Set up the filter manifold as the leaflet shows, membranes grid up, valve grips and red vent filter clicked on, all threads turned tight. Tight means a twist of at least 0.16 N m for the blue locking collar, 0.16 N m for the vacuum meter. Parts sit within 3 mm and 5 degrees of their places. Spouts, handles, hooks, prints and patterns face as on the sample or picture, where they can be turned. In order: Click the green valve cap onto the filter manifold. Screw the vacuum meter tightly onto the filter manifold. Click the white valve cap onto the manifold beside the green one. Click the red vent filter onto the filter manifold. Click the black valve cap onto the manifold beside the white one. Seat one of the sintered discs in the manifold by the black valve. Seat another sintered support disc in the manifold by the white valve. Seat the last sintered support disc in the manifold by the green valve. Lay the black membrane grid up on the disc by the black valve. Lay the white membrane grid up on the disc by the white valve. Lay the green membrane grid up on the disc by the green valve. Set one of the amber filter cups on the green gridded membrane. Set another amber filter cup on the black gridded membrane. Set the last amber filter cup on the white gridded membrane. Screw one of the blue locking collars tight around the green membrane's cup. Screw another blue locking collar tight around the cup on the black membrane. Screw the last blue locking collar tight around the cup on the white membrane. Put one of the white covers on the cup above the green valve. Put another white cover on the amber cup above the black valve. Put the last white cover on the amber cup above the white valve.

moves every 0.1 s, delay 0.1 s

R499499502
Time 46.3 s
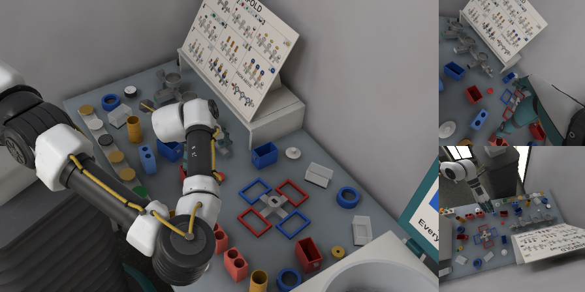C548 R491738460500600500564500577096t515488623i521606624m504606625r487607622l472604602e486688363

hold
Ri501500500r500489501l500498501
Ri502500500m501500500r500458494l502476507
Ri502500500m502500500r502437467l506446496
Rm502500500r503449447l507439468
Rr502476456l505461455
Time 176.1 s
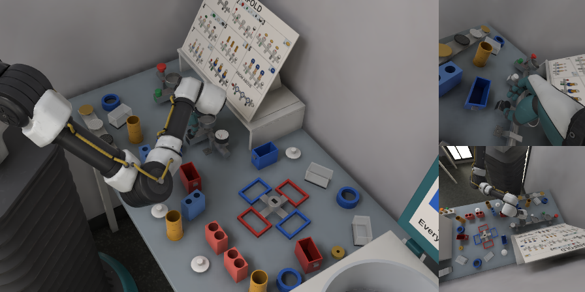C548 R480777520500600500451499587025t515527624i523567625m506567626r490541564l479540558e459730429

hold
Rt500504500i500495500m500495500
Rt500504500i500495500m500496500
Ri500495500m500496500
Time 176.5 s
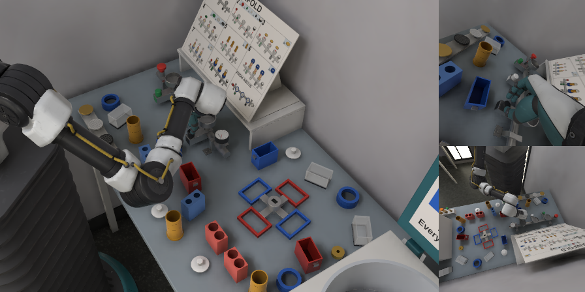C548 R480777520500600500451499587016t515531624i523562625m506561625r490540566l479539559e459730429

Rt500504500i500495500m500495500
Rt500504500i500495500m500495500
Rt500504500i500495500m500495500
Rt500504500i500495500m500495500
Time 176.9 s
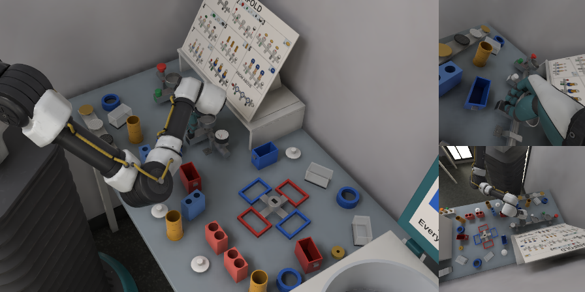C548 R480777520500600500451499587005t515536624i524556626m506556625r490540566l479539559e459730429

Rt500504500i500495500m500496500
Rt500504500m500497500
Rt500504500
R499500500t500501499i500498499
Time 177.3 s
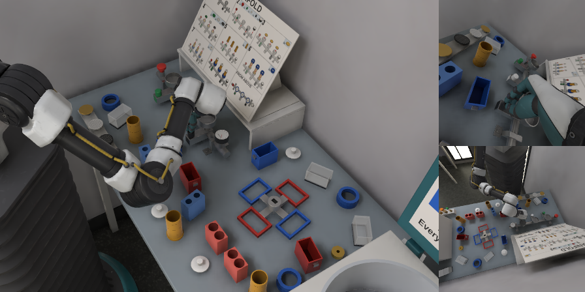C548 R480777520500600500451499587000t515540624i524551626m506551625r490540566l479539559e459730429

R499503500t500507497i499496498m499496498r500500498l500501499
R499504500t501513495i498493497m499493496r500500497l500500497
R499505500r500500497l501500497
R499507500t502517494i498493497m500493497r500500497l501501497
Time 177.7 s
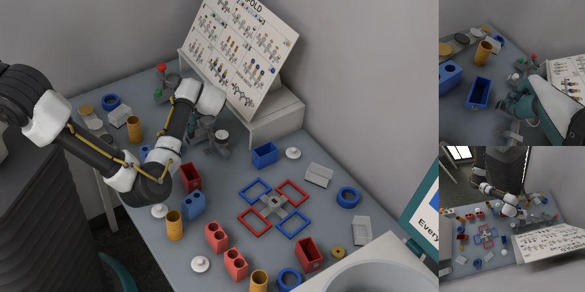C548 R480778520500600501451499587000t515541624i524549625m506549624r490540564l479539558e459730429

R499509501r500500497l501501497
R500511501r500500497
R499513500r500500497l500500498
R499516500r500501497l500500498
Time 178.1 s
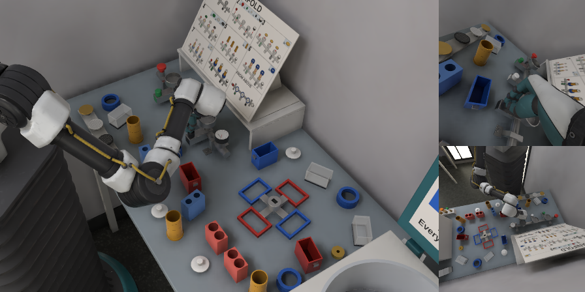C548 R480778520500600501451499587000t516543623i524550625m507548624r490540560l479540554e458731430

R499518500l500500498
R501500502500500500500r500501498l500501498
R500500501
R499501502500500501500r499501498
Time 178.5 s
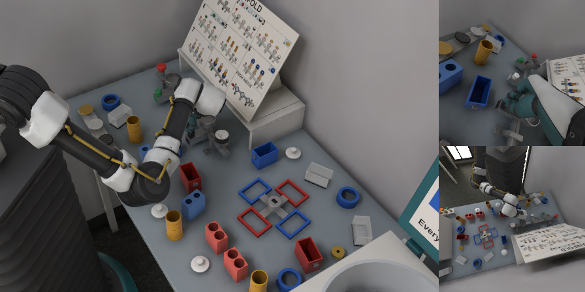C548 R481778520501600500450500587000t516543623i524550625m507548625r490541558l479540552e458731431

Rl500501499
Rr500501499
Rr500502499
hold
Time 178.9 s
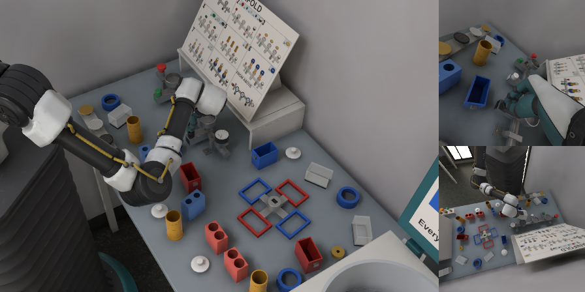C548 R480778521500600501450499587000t516543624i524549625m507548625r490542556l478542551e459730430

R497497499
R497492499
R499491500t501514494
R499494500
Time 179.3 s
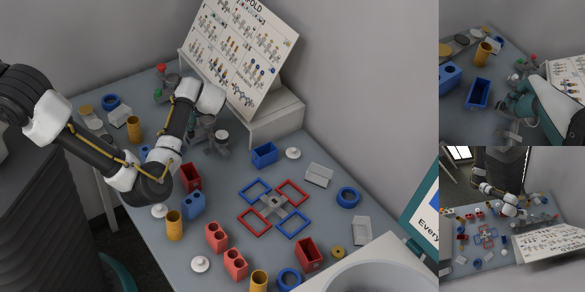C548 R480776520500600500450499587000t516543624i524550625m507548625r490543556l478542551e459730429

hold
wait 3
Rt500509497i498495498m499497498r500501499l500501499
R500498499t500501500i499499500m499501500
Rt500501499r500499501l500499501
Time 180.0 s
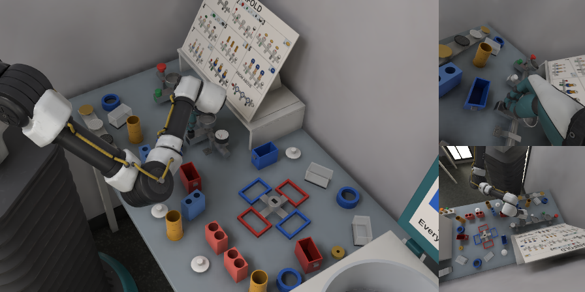C548 R480776520500600501450499587000t516543624i524550625m507548625r490544555l478542550e459729429

Rt500501499r500498503l501498503
Rm499500500r500498504l501498504
Ri500498499r500499503
Rt500501499i500499499m500501500
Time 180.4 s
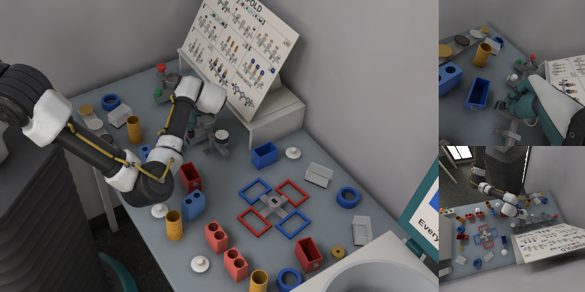C548 R480776520500600501450499587000t516541624i524551626m506549625r490542558l478540553e460729429

R499496500t500492501i501509502m501510502r500500502l500500502
R498493500t500478501i501523501m501520501l500499504
R495487497500499500500t500472501i501525501m500530501r500497504
R489483493500496500500t500478500i500522499m500523499r500498504l500500503
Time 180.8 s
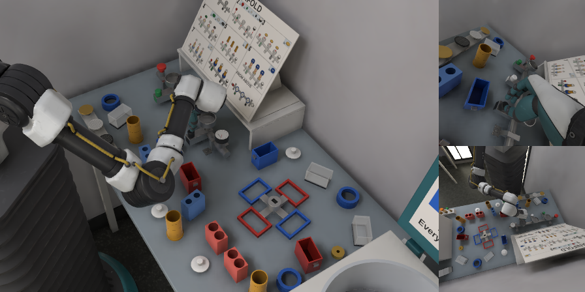C548 R480774520500600501450499587020t516528625i525564627m506563626r490541561l478540556e460729428

R480482486500491500500t499489500i499512499m500513499
R473484481500486500500r500500502l501500502
R471488479499485500500i499502499
R473491481499486500500r500501501
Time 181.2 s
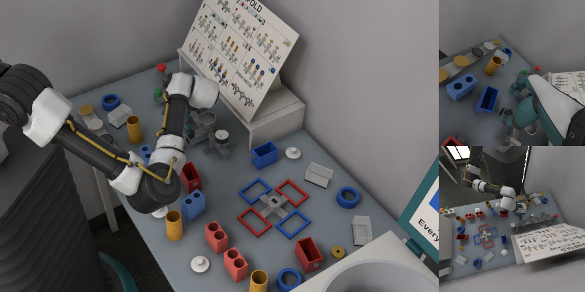C548 R472768514500600501438500579054t515512625i524581626m506581625r490539565l479539559e464723422

R479493486500489501500r500501501
R486495491500493501500
R493498496
hold
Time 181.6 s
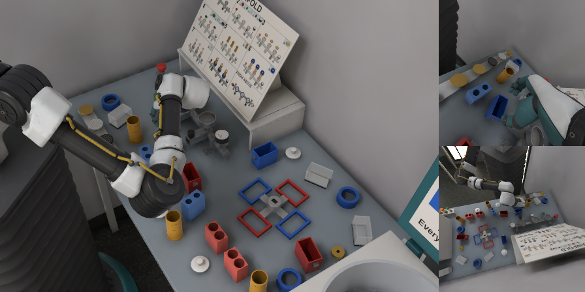C548 R464766508500600500428500569054t515512625i524581625m506582625r490540566l479539560e467718416

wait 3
Rt500499500i499502501m500498499
Rt500493501i497509502m499485493
Rt500484500i494517500m499471477
Rt501479499i494519498m500467463
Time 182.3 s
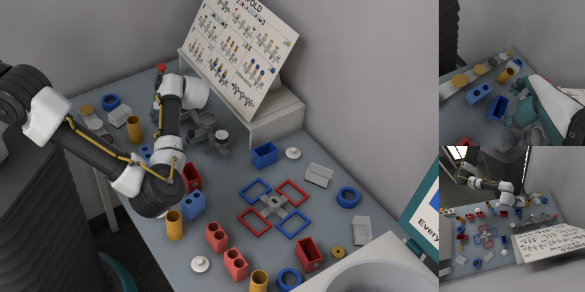C548 R464766508499600500428500570056t515510625i523585626m506577623r490540566l479539560e467718416

Rt500483498i494514497m500478462
Rt500490498i498507498m501492477
Ri498502499m501497490
Rm500499494
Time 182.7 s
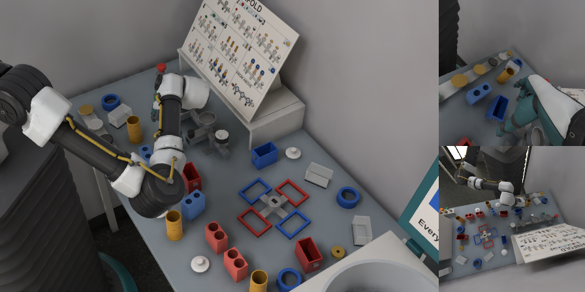C548 R464766508499600500428500570070t515489623i516605624m506544581r490540566l479539560e467718416

Rt500503501i499498501m500500495
R497495499500498500500t500511501i500487501
R494489496500496500500t500511501i500484500
R483490489500492499500t500512500i500488498
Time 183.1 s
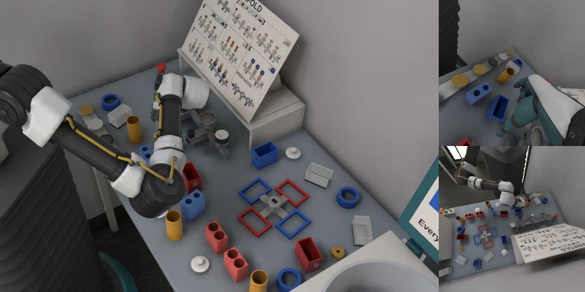C548 R464765508499600500428499569065t515492624i515601625m506544575r490540566l479539560e468717416

R471497480500489499500t500509496i500489487
R461505473500487500500t500511489i500495492
R458510470500485501500t500505493i500497493
R459516471500485501500t500502494i500499496
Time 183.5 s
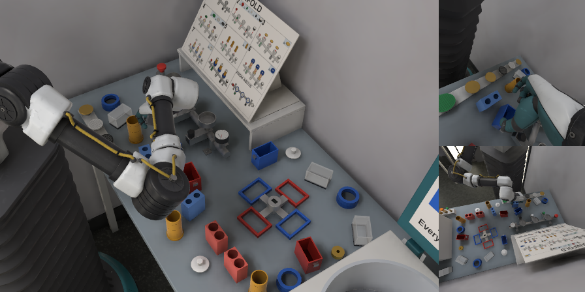C548 R454764501500600500418500558040t515508621i515582616m506544575r490540566l479539560e470711410

R462522473499485500500t500502497i500499500
R468529478499487500500t500506498i500496500m500500499r500500499l500500499
R475535484500490500500t500502497i500499500m500499500r499500500l500499500
R485533491500494500500t500504500i500495498m500500499r500500499l500500499
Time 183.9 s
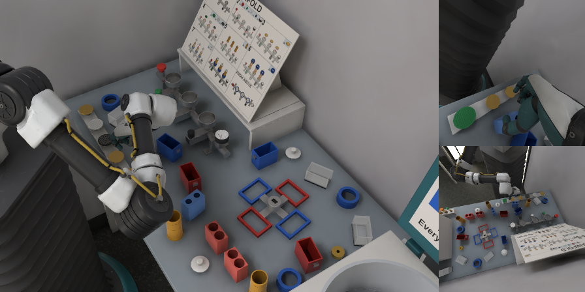C548 R438774489500600500408500539036t515512614i515582615m506544574r490540566l479539560e459721404

R492527496t500507500i501492498m500500497r500500497l500500497
R498517499t501510499i502490497m500500497l501500497
R500510501t500497498i500505500m500500501r500500502l500500501
R500504501t500493498i499508500r500500502l500500502
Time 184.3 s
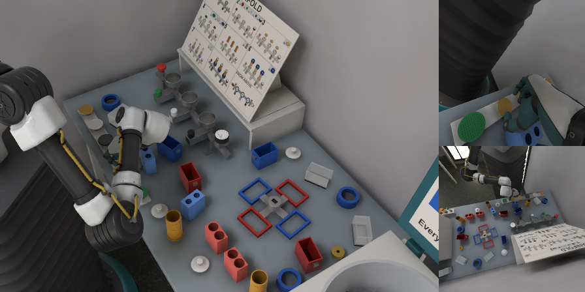C548 R434785486500600500406500534024t515519613i516573612m506544572r490540563l479539557e444733403

Rr500500502
R499500501t500497499r500500501l500500501
Ri500501500
hold
